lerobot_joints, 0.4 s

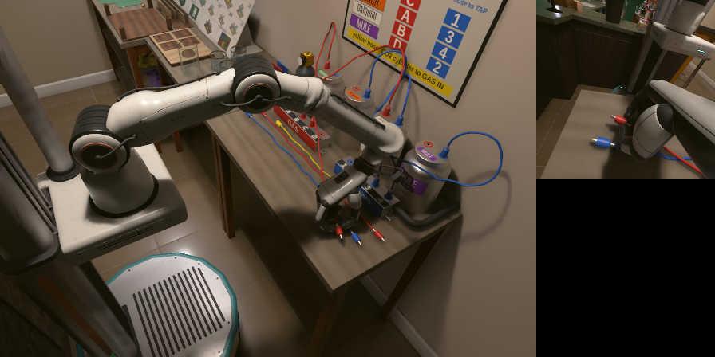R joints 19 67 59 -53 113 154, 561 -286 21, -10 -32 -94, -95 32 0, 1, tips 24 48 154, 26 81 156, 9 61 99, -14 57 89, -30 57 80. Torso joints 595. Base. Camera 69 -696 866, 36 59 -72, 87 -50 2
{"j1.pos": 18.9, "j2.pos": 66.7, "j3.pos": 59.1, "j4.pos": -53.0, "j5.pos": 112.9, "j6.pos": 154.0, "grip.pos": 1, "thumb_x.pos": 24.4, "thumb_y.pos": 48.4, "thumb_z.pos": 153.9, "index_x.pos": 25.9, "index_y.pos": 80.7, "index_z.pos": 155.7, "middle_x.pos": 9.0, "middle_y.pos": 61.4, "middle_z.pos": 99.0, "ring_x.pos": -14.1, "ring_y.pos": 57.0, "ring_z.pos": 88.6, "little_x.pos": -30.0, "little_y.pos": 57.0, "little_z.pos": 79.5, "t1.pos": 595.0, "forward.pos": 0.0, "left.pos": 0.0, "turn_left.pos": 0.0}

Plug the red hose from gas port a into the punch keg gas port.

{"j1.pos": 19.0, "j2.pos": 66.0, "j3.pos": 59.3, "j4.pos": -53.5, "j5.pos": 113.9, "j6.pos": 153.5, "grip.pos": 0, "thumb_x.pos": 25.5, "thumb_y.pos": 56.1, "thumb_z.pos": 150.6, "index_x.pos": 26.9, "index_y.pos": 74.2, "index_z.pos": 152.5, "middle_x.pos": 9.1, "middle_y.pos": 61.4, "middle_z.pos": 93.3, "ring_x.pos": -14.0, "ring_y.pos": 58.1, "ring_z.pos": 83.3, "little_x.pos": -29.9, "little_y.pos": 58.4, "little_z.pos": 75.4, "t1.pos": 595.0, "forward.pos": 0.0, "left.pos": 0.0, "turn_left.pos": 0.0}
